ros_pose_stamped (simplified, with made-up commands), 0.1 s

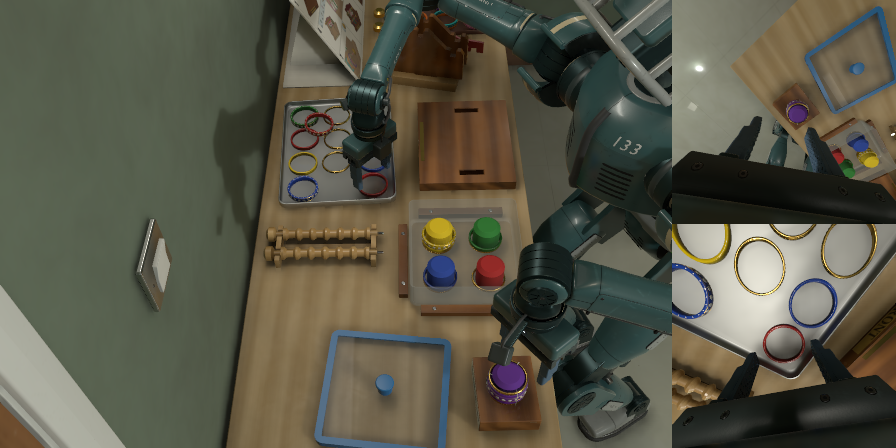R 439 -284 46, 0 0 -100, -93 -37 -1, 72. L 450 309 247, -1 0 -100, 25 -97 0, 60. Base. Camera 816 716 1209, -17 -60 -78, -92 37 -8
right_pose: {position: {x: 0.4386, y: -0.2841, z: 0.0462}, orientation: {x: -0.828, y: 0.560, z: -0.001, w: 0.003}}
right_gripper: {position: 0.0720}
left_pose: {position: {x: 0.4502, y: 0.3089, z: 0.2471}, orientation: {x: -0.992, y: -0.124, z: 0.004, w: 0.001}}
left_gripper: {position: 0.0604}
base: {forward: 0.0000, left: 0.0000, turn_left: 0.000}

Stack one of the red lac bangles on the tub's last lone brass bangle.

right_pose: {position: {x: 0.4386, y: -0.2842, z: 0.0367}, orientation: {x: -0.831, y: 0.556, z: 0.003, w: 0.008}}
left_pose: {position: {x: 0.4502, y: 0.3089, z: 0.2470}, orientation: {x: -0.992, y: -0.124, z: 0.004, w: 0.001}}
